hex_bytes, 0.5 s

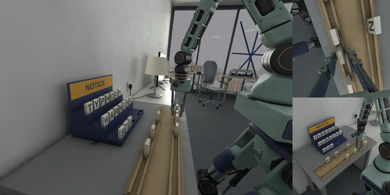R 184 263 660, 1 100 -1, -97 2 23, 30. Base. Camera 312, 2 28 96, 100 -6 0

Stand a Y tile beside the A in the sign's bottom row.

800800800800800800FE2800800800
